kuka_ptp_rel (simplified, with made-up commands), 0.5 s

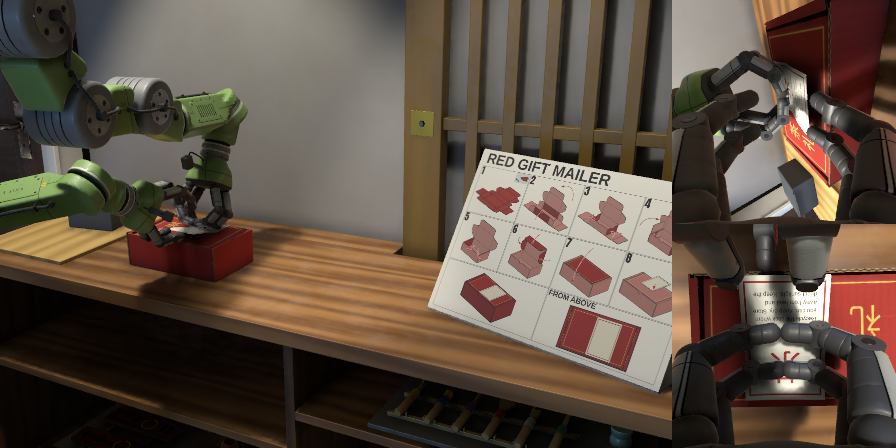R joints -8 29 44 13 63 -146 -23, 514 -120 76, -45 0 -89, 0 100 0, 0, tips 18 -10 130, 18 5 129, -18 6 127, -18 -7 127. L joints -64 -11 26 87 -31 -88 82, 455 -121 118, 89 0 -46, -46 18 -87, 45, tips 18 31 147, 18 -31 147, -18 -31 147, -18 31 147. Torso joints 756. Base. Camera -675 -1100 572, 83 46 -31, 48 -88 -2

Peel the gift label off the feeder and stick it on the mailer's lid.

R: GRIP(0.1)
R: SET_thumb({thumb_x -0.1, thumb_y 0.6, thumb_z -0.7})
R: SET_index({index_x 0.0, index_y -0.9, index_z -0.4})
R: SET_middle({middle_x 0.0, middle_y 0.0, middle_z -0.3})
R: SET_ring({ring_x 0.0, ring_y -0.2, ring_z -0.3})
L: PTP_REL {A1 -0.20, A2 0.14, A3 -0.03, A4 -0.16, A5 -0.02, A6 -0.18, A7 0.22}
L: GRIP(45.9)
